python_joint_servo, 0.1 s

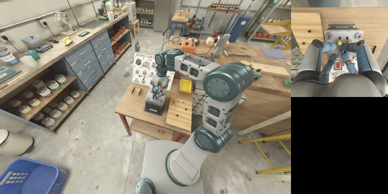R joints 39 -81 15 95 -1 71 7, 472 155 215, -1 0 -100, 81 58 -1, 28, tips 0 -26 157, 22 0 156, 0 22 156, -24 0 157. Torso joints 580. Base. Camera 13 174 748, 60 10 -80, 16 -99 0
arm.servo_j([0.675, -1.412, 0.264, 1.650, -0.014, 1.235, 0.125])
arm.gripper.move(0.028)
arm.move_thumb(0.000, -0.026, 0.157)
arm.move_index(0.022, 0.000, 0.156)
arm.move_middle(0.000, 0.022, 0.156)
arm.move_ring(-0.024, 0.000, 0.157)
torso.move(0.580)
base.move(0.000, 0.000, 0.000)

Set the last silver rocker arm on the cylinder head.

arm.servo_j([0.670, -1.408, 0.257, 1.640, -0.015, 1.250, 0.126])
arm.gripper.move(0.035)
arm.move_thumb(0.000, -0.026, 0.158)
arm.move_index(0.028, 0.000, 0.158)
arm.move_middle(0.000, 0.029, 0.158)
arm.move_ring(-0.026, 0.000, 0.158)
base.move(0.000, 0.000, 0.001)
